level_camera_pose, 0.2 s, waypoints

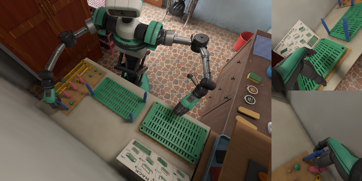R -530 867 347, 0 100 -1, -5 -1 -100, 15, tips 15 32 124, 24 62 125, 7 62 125, -9 40 59, -21 40 53. L 299 805 304, 0 100 0, 80 0 60, 96, tips 15 12 123, 21 -106 124, 4 -106 125, -13 -107 122, -28 -104 102. Base. Camera 1820, 1 89 46, 100 -1 0
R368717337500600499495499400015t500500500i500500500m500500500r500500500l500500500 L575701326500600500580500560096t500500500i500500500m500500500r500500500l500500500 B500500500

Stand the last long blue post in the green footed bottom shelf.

R368716337500600499495499400000t501515495i499492497m499493497r500501498l500501499
